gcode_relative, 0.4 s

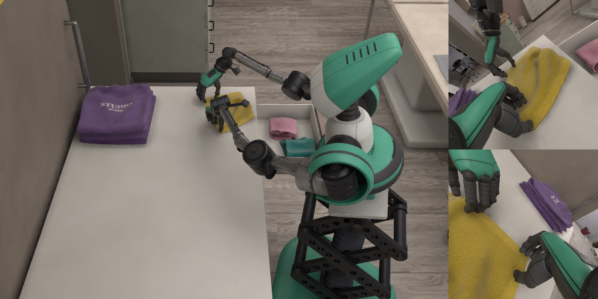R 650 -429 817, -1 -1 -100, 76 65 -1, 39, tips 14 20 124, 21 74 125, 4 73 125, -13 73 122, -28 76 110. L 559 -258 817, 0 -2 -100, -41 91 -2, 36, tips 15 -21 125, 21 -72 126, 4 -72 126, -13 -71 122, -27 -76 109. Base. Camera 134 1310 2139, 19 -72 -67, -97 -26 1

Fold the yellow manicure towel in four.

T1 G91 G1 X-2.9 Y-2.6 Z0.1 A0.0 B0.0 C0.0 S25.1
T1 M100 (thumb) 0.3 4.5 0.1
T1 M100 (index) -0.7 -5.5 0.2
T1 M100 (middle) 0.1 -5.3 0.6
T1 M100 (ring) 0.0 -6.5 0.0
T1 M100 (little) -0.1 -5.0 0.0
T2 G91 G1 X1.5 Y-3.0 Z0.2 A0.0 B0.0 C0.0 S18.6
T2 M100 (thumb) -0.3 -5.8 -0.8
T2 M100 (index) 0.0 6.8 0.1
T2 M100 (middle) -0.1 6.7 -0.6
T2 M100 (ring) 0.0 6.5 0.0
T2 M100 (little) -0.1 5.0 0.0
